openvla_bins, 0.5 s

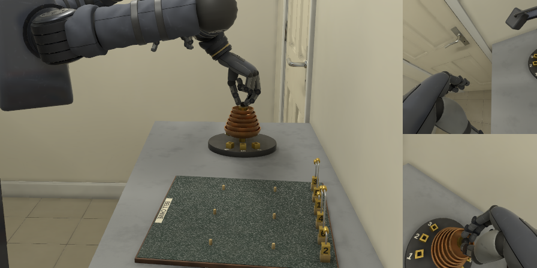R 112 -90 1558, 0 96 29, 99 4 -13, 7, tips 15 35 125, 24 57 126, 6 57 125, -9 40 63, -21 39 56. L -86 -260 1723, 0 96 28, -88 13 -45, 96, tips 15 12 123, 21 -106 124, 4 -106 125, -13 -107 122, -28 -104 102. Base. Camera 491, 0 -96 -29

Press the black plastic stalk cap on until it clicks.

128 125 127 128 128 128 0 128 128 128 128 128 128 128 128 128 127 129 127 128 129 128 128 128 128 128 128 128 255 128 128 128 128 128 128 128 128 128 128 128 128 128 128 128 128 128 128
